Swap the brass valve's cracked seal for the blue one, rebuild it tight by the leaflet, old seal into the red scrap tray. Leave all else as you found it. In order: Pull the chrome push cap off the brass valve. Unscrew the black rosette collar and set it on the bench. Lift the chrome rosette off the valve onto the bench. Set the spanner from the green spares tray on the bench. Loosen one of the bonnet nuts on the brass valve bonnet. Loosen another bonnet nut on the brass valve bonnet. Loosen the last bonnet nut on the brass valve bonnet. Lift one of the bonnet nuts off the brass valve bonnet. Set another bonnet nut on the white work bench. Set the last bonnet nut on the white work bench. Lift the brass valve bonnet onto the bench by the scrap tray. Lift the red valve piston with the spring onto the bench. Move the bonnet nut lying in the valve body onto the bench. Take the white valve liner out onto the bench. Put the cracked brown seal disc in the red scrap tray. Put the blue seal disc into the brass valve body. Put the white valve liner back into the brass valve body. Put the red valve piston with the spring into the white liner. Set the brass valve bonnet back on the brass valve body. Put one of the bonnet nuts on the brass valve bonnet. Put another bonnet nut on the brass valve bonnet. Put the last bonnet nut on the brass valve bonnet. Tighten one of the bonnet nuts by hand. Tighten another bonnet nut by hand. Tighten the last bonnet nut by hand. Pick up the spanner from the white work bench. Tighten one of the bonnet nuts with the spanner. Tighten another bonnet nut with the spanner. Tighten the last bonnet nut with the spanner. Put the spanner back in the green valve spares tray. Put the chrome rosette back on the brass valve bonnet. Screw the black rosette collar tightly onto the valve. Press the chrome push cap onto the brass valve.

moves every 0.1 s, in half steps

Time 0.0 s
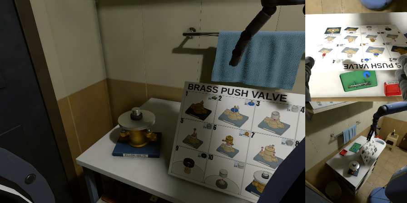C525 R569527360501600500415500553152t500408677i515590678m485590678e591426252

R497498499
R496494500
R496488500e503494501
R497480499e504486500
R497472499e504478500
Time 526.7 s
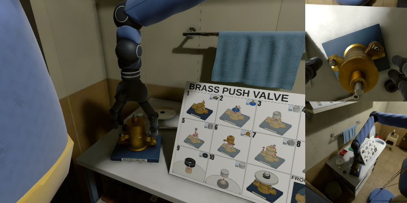C525 R479591398500600500412500548129t500424677i515576678m485575678e573465364

R500496498
hold
hold
R484506535
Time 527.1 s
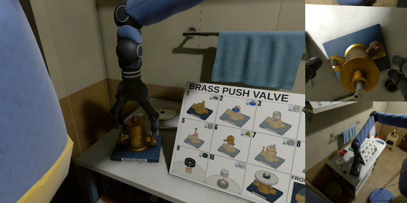C525 R479591398500600500412500548130t500423677i515576678m485575678e573465363

R471512565
R476510543
R488506501
R502500475
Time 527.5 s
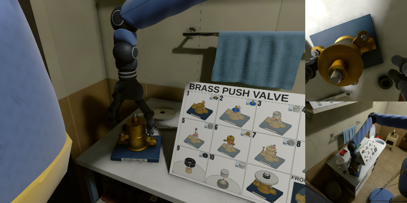C525 R475594405500600500412500548129t500424677i515576678m485575678e568467367

R508498467
R495500464
R478500470e495504503
R467498490
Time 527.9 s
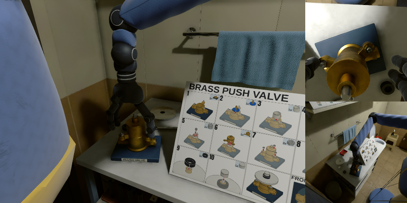C525 R475593399500600500412500547135t500418675i515576678m485575678e569467366

R464498505
R467496502t500508502
R481494490t500513503
R524490488t500513503
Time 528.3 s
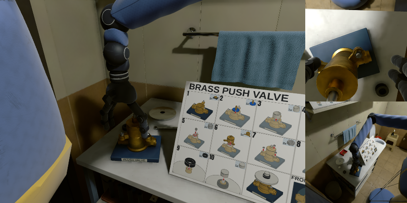C525 R470593399500600500412501548129t500424677i515576678m485575678e565467369

R561488489
R552490493t500500501
R521494495t500498500
R502496500t500497499
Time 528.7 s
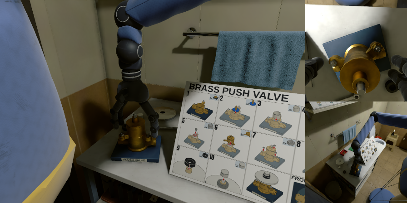C525 R480591397500600500412500548127t500426677i515576678m485575678e573466363

Rt500497499
R496498499
hold
R500498500t500505500i500496500m500496500
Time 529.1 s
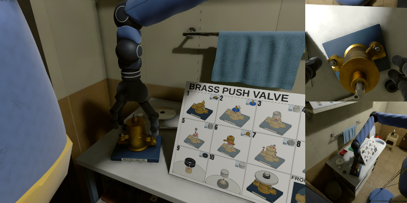C525 R479591398500600500412500548129t500423677i515576678m485575678e574466363

R500498508500494500500t500513500i500488500m500488500
R498498519500486500500i500488500m500488500e495490505
R500498527500480500500i500488500m500488500
R501498531500478500500t500504500i500488500m500488500
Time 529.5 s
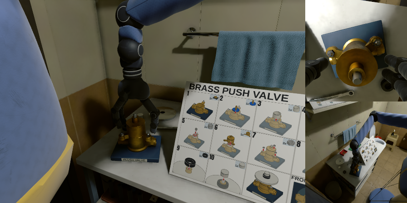C525 R480591402500600500407500538103t500436677i515562678m485561678e572464364

R501498531500478500500t500503500i500488500m500488500
R501498531502478500500t500506500i500488500m500488500
R501498531502478500500t500508500i500488496m500488495
R501498531500478500500t500509500i500488491m500488490
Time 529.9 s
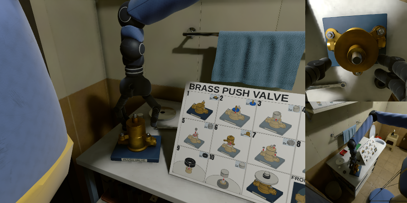C525 R481591409500600500402500522080t500443677i515546676m485545675e570462366

R502496533500478500500t500509500i500487483m500487483
R502496533500476500500t500510497i500488486m500489487
R503498536502472500500t500512490i500489492m500490493e490486509
R504498542502470500500t500512486i500490498m500490498e484486512
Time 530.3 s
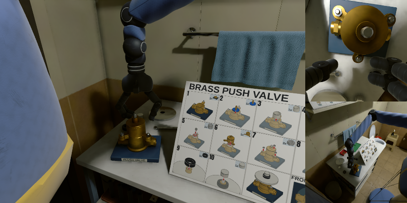C525 R482591417500600500400500502051t500457670i515530660m485530661e568460368

R503496545500470500500t500512485i500488499m500488499e482490513
R503498545500470502500t500510491i500495500m500494500e482490513
R504498542500470502500t500508496i500495500m500495500
R504496540502470500500t500506499
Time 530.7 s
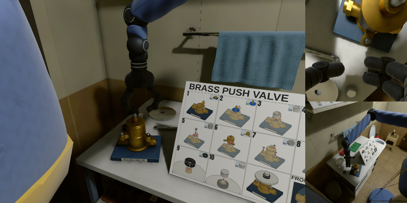C525 R483591427499600499402499478029t500470658i515522660m485521660e564457371

R506496533502472500500t500505500
R510498522500474500500t500507500
R518498506500476500500t500503500
R525496494502476500500t500502499i500498499m500498499
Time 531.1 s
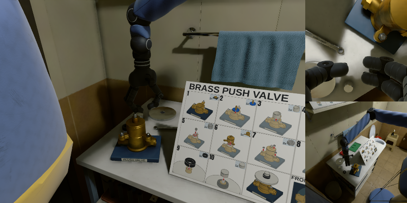C525 R487591431499600499409499459022t500476658i515520660m485520660e562455372

R528496487502478500500t500500499i500499500m500499500
R528496487500478500500t500502499i500499499m500499499
R526498487500478500500t500503501i500501500m500501500
R528498487500478500500t500501501i500499500m500499500e520486491
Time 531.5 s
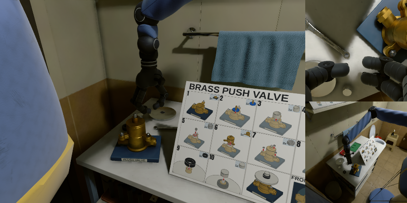C525 R493591428499600499417499444019t500478658i515519660m485519660e567452369

R528498487500478500500t500501501i500501501m500501501
R526496487500478500500
R528496487498478500500i500501500m500501500
R528498487498478500500
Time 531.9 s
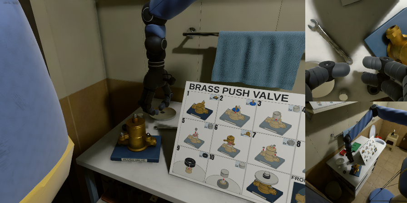C525 R500591426499600499428498431019t500478659i515520660m485520660e571449367

R528498487500478500500
R526498487500478500500
R524502490500478500500
R526506496500476500500
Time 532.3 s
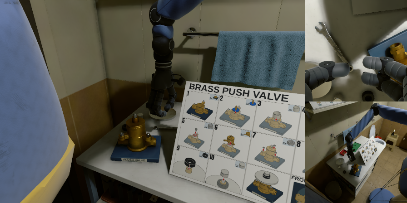C525 R506592424499600499441498419019t500478659i515520660m485520660e574447364

R524516506500472500500e500498502
R520528516500470500500
R517532520500468500500
R521534519500468500500
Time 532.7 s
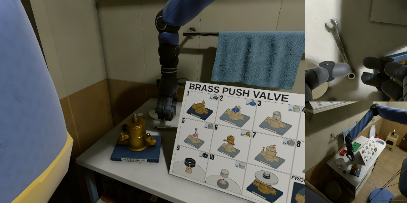C525 R511598427499600498461498408019t500478659i515520660m485520660e573447365

R522532521500466500500
R521534518500466500500e490532509
R519532518502468500500e497542503
R518530516502472500500e495536503
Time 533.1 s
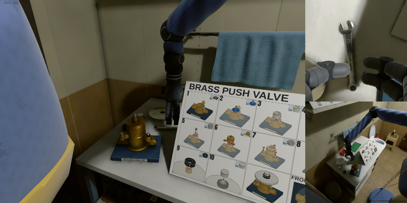C525 R516606432500600497485497401019t500478659i515520660m485520660e571453366

R514522515502478500500
R508518508500482500500
R505506505
R500500502502496500500
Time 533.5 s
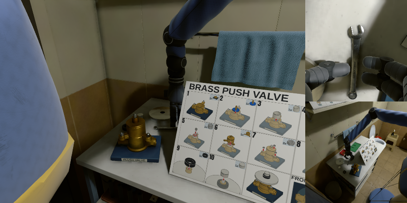C525 R518610434500600497496497400019t500478659i515520660m485520660e569455367

hold
hold
hold
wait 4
R496508501
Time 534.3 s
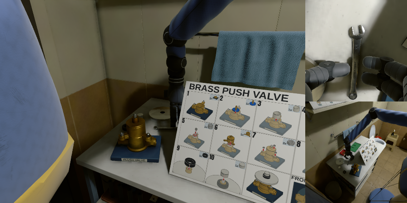C525 R518610434500600498497498400019t500478659i515520660m485520660e570455367

R496520501
R498524499
R498522499
R496518499e498534500
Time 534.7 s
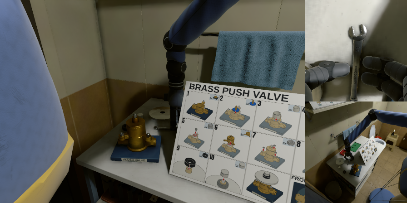C525 R518615434500600498497498400019t500478659i515520660m485520660e568459368

R498514499e500536500
R500506498e500524500
hold
hold
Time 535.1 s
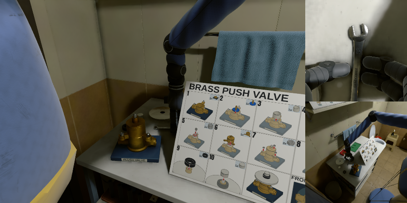C525 R518617434500600498497498400019t500478658i515520660m485520660e569463367

Rt500504500i500496500m500496500
Rt500505500i500495500m500495500
Ri500495500m500495500
R498498499t500503500i500495500m500495500
